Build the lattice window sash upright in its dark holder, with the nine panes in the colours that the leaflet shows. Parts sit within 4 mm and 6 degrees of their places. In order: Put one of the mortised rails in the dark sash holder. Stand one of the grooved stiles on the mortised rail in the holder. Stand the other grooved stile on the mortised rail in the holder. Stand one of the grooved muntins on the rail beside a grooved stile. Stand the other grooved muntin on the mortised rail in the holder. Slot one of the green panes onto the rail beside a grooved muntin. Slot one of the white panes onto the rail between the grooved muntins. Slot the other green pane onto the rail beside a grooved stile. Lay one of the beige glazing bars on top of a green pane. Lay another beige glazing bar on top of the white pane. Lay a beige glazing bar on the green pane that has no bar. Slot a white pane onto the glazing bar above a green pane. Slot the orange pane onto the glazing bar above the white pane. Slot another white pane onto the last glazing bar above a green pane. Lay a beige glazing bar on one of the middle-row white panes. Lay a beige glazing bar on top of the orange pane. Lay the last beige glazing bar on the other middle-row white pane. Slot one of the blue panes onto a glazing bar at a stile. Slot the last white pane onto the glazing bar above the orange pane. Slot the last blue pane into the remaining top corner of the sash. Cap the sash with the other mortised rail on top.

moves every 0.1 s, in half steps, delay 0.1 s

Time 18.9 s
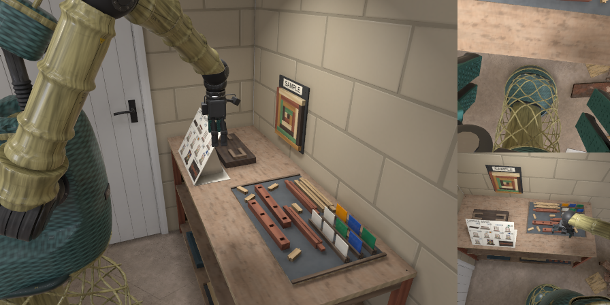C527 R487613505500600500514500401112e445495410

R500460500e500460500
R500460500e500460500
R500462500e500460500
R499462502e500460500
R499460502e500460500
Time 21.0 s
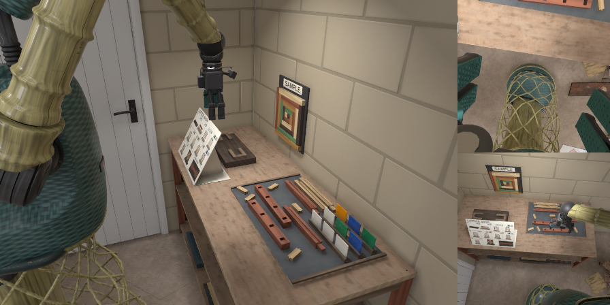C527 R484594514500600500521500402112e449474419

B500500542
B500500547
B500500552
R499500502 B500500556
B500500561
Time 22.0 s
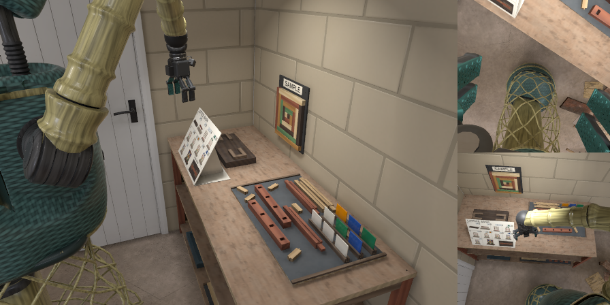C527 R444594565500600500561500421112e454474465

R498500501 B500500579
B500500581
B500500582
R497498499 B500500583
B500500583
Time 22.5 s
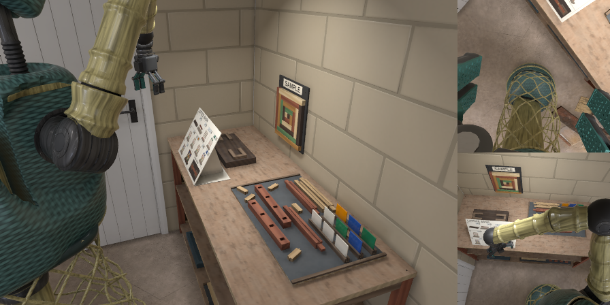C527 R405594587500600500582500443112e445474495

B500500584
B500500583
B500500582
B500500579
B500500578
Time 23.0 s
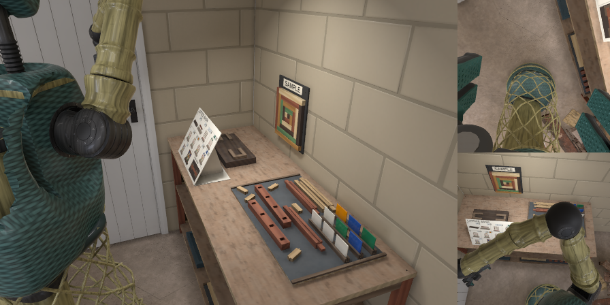C527 R360594597500600500596500472112e427474522

B500500575
B500500573
R500500500 B500500569
B500500565
B500500562
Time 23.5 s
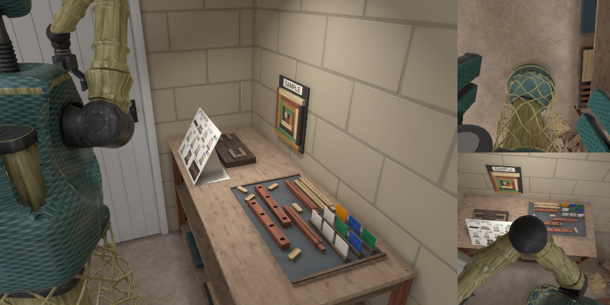C527 R320594593500600500600500500112e405474540

B500500557
B500500553
B500500548
R502500501 B500500542
B500500537
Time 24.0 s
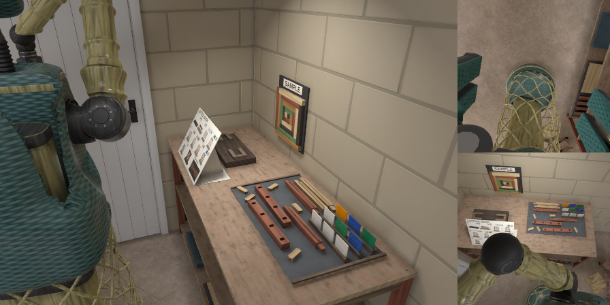C527 R292594583500600500598500521112e387474548

B500500531
B500500525
R503498499 B500500520
B500500514
B500500508
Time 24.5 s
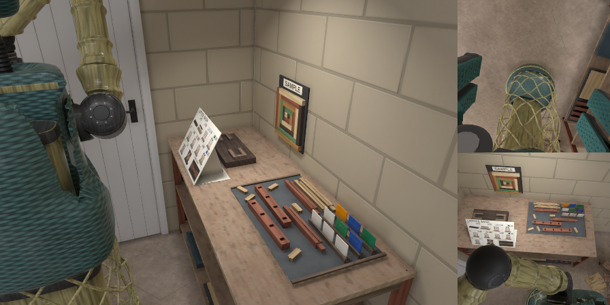C527 R279594576500600500595500530112e379474551

hold
hold
hold
B502500500
B510500500
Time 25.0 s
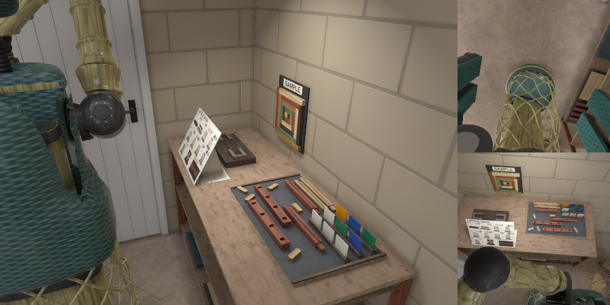C527 R278593576500600500595500531112e378474551

B522500500
B533500500
B542500500
B550500500
B556500500
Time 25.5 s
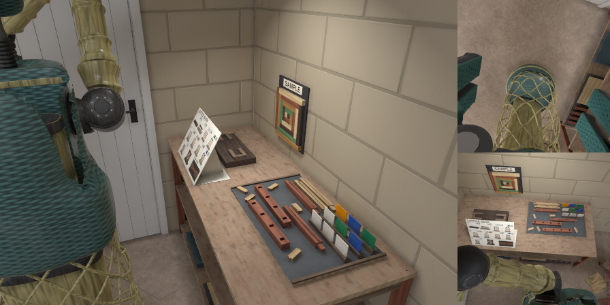C527 R272594594500600500595500531112e372474570

B559500500
B559500500
B557500500
B552500501
B545500501
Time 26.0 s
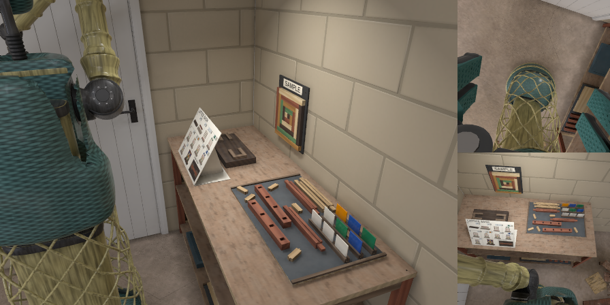C527 R262594625500600500595500531112e362474600

B535500500
B524500500
B512500500
B504500498
B502500492
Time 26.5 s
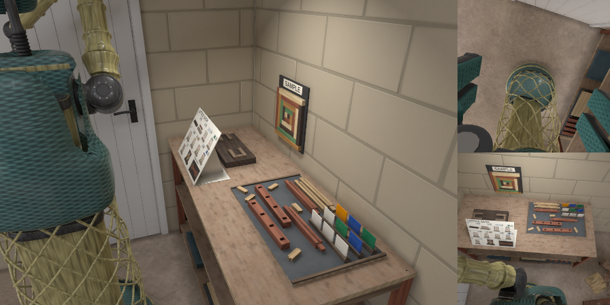C527 R258594635500600500595500531112e359474610

B502500485
B503500479
B505500472
R503498499 B507500465
R503498499 B508500459
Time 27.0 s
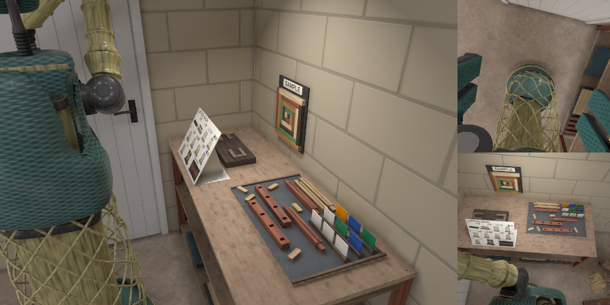C527 R271593645500600500598500521112e367474610

B510500453
B511499448
B512499442
B513499438
B514499434
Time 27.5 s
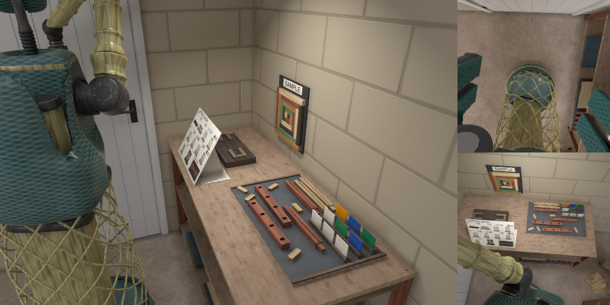C527 R297593661500600500600500502112e385474607

R502500501 B515499430
B516499427
B517499423
B517499420
B517499420
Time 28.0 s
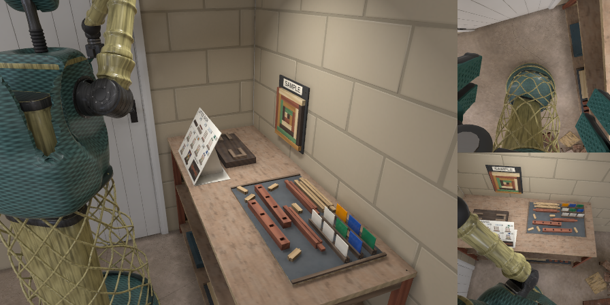C527 R340594674500600500596500473112e409474597

B517499419
B517498418
B518498417
B518498418
B517498420
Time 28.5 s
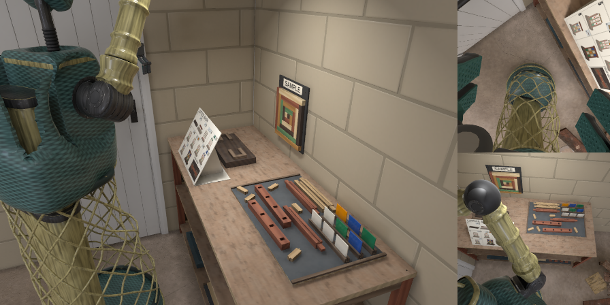C527 R389594673500600500583500444112e431474579

B517498423
B516499425
B515499427
B515499429
B515499433
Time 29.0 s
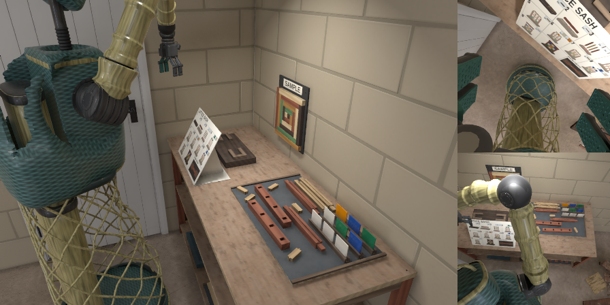C527 R431593659500600500563500423112e444474557

B513499437
B512499442
B511499448
B510499454
R499500501 B509499459
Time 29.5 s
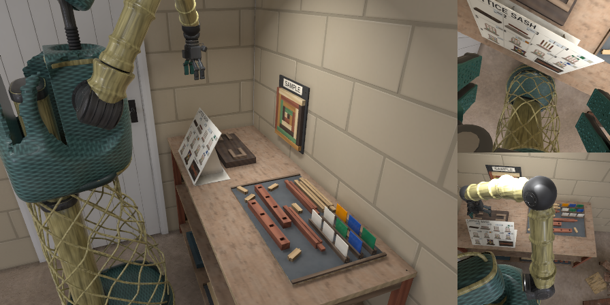C527 R459593641500600500545500411112e450474539

B507499465
B506499472
R496498502 B505499478
B503499485
R498500503 B501499492
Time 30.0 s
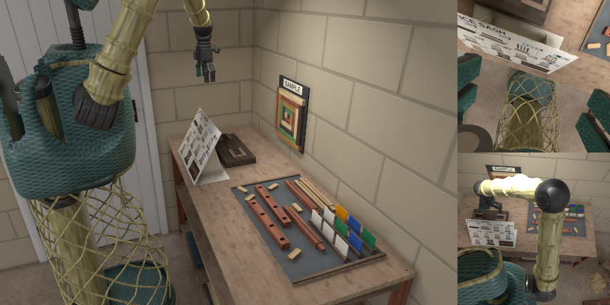C527 R471593631500600500536500407112e451474530

hold
hold
R500500500
hold
hold
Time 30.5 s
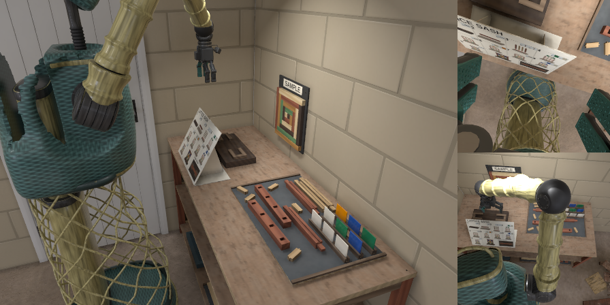C527 R471593631500600500535500407112e451474530

hold
R509514489500506500500 B500500500
R522532474500516500500
R536552457500524500500
R546566447500530500500
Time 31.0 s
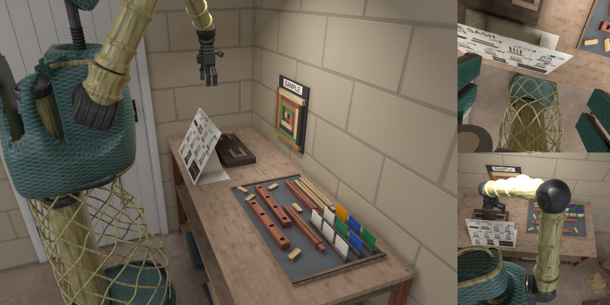C527 R476600625500600500525500403112e451474529

R550570442500534500500e517510498
R548572441500534500500e518512499
R548570441501532498500e516510505
R550570442500532497500e517512511
R550570442498534499500
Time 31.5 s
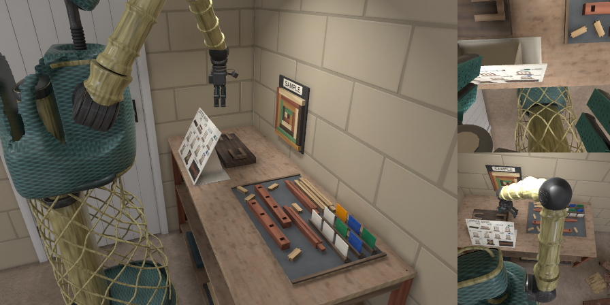C527 R490620609500600500493500400112e457478530

R550570442500534500500
R550570442500534500500
R548572441498534499500
R547572443500532497500
R549572444500532497500e537532514
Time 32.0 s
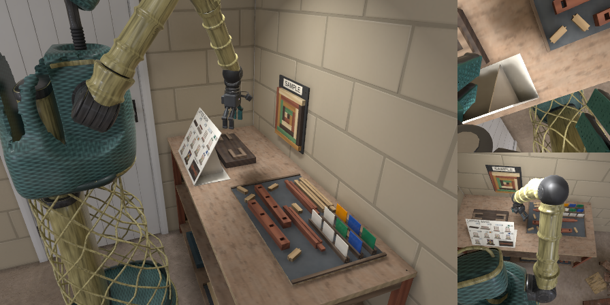C527 R504641593499600500461500408112e465485534

R549570444498534499500
R551572441498534499460
R551572441501534498460
R549570444501534498460
R547570443498532499466
